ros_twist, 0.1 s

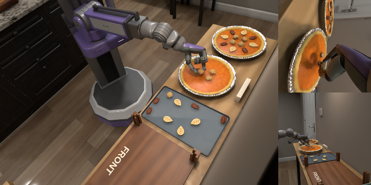R 694 268 907, 73 -16 -67, 21 98 0, 8, tips 15 27 122, 15 64 122, 7 34 81, -8 30 74, -17 31 66. Base. Camera 1094 -153 1543, -57 17 -80, 49 85 -17

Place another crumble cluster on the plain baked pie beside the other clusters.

twist: {linear: {x: 0.004, y: 0.001, z: -0.069}, angular: {x: -0.02, y: 0.00, z: 0.08}}
gripper: {position: 0.000}
thumb: {thumb_x: 0.000, thumb_y: 0.000, thumb_z: 0.000}
index: {index_x: 0.000, index_y: 0.000, index_z: 0.000}
middle: {middle_x: 0.000, middle_y: 0.000, middle_z: 0.000}
ring: {ring_x: 0.000, ring_y: 0.000, ring_z: 0.000}
little: {little_x: 0.000, little_y: 0.000, little_z: 0.000}
cmd_vel: {linear: {x: 0.000, y: 0.000}, angular: {z: 0.00}}
